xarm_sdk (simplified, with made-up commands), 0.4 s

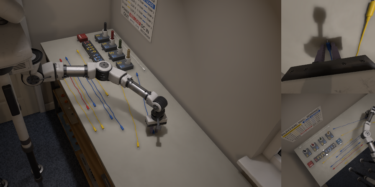R 764 -409 865, 0 0 -100, -97 24 -1, 21. Base. Camera 129 -1117 2047, 42 59 -69, 86 -49 10
arm.set_servo_cartesian([764.2, -409.4, 864.9, -179.7, -0.1, -103.8])
arm.set_gripper_position(165)
base.move(0.0, 0.0, 0.0)

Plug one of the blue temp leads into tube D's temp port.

arm.set_servo_cartesian([764.4, -408.4, 918.9, -179.8, -0.2, -103.8])
base.move(-0.1, 0.1, 0.0)
